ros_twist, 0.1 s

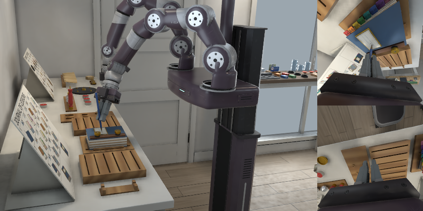R 374 -323 991, 0 0 -100, 2 100 0, 12. L 459 -23 981, 36 39 -85, -72 69 1, 7. Base. Camera 645 1284 1426, -30 -91 -28, -95 30 3

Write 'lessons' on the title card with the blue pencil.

right_twist: {linear: {x: 0.000, y: 0.000, z: 0.000}, angular: {x: 0.00, y: 0.00, z: 0.00}}
right_gripper: {position: 0.012}
left_twist: {linear: {x: 0.017, y: -0.065, z: 0.000}, angular: {x: 0.00, y: 0.00, z: 0.00}}
left_gripper: {position: 0.000}
cmd_vel: {linear: {x: 0.000, y: 0.000}, angular: {z: 0.00}}
